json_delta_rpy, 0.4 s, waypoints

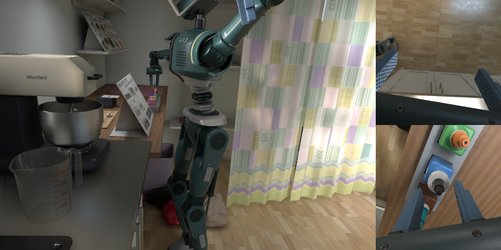R 61 -729 1005, 0 0 -100, 93 36 0, 42. L 143 607 1384, -29 13 -95, 42 91 0, 110. Base. Camera 533 1240 1321, -34 -89 -30, -94 34 5

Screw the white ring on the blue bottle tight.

{"right": {"position": {"x": 0.4, "y": 0.2, "z": -34.3}, "rotation": {"roll": -0.1, "pitch": -0.1, "yaw": 0.0}}, "left": {"position": {"x": 0.0, "y": -0.3, "z": 0.2}}}
